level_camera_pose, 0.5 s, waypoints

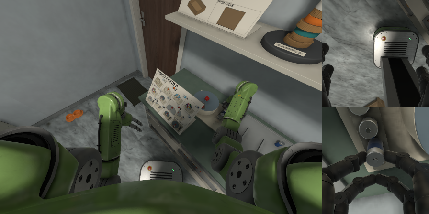R 508 695 413, 16 98 7, -43 0 90, 19, tips 18 -17 146, 18 17 146, -18 5 142, -18 -5 142. L -195 601 235, 0 100 0, 100 0 -6, 126, tips 18 74 147, 18 -74 147, -18 -74 147, -18 74 147. Base. Camera 781, 0 85 53, 100 0 0
R627674353516598507457500590019t500500500i500500500m500500500r500500500 L451650309500600500600500494126t500500500i500500500m500500500r500500500 B500500500

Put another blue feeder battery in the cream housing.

R627678353516598507457500590004t500522490i500469484m500482490r500518490
